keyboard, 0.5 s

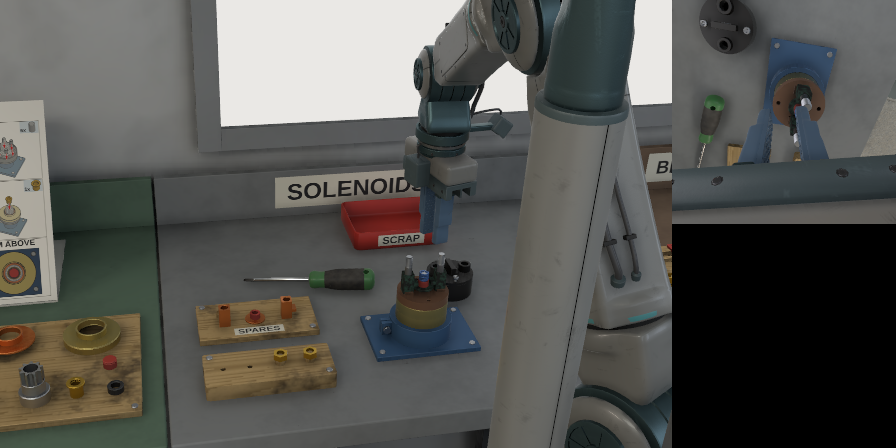R 150 570 1069, 0 100 0, 44 0 -90, 22. Base. Camera 730, 1 47 88, 100 -3 0

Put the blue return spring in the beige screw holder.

> a9 f2 s20 e10
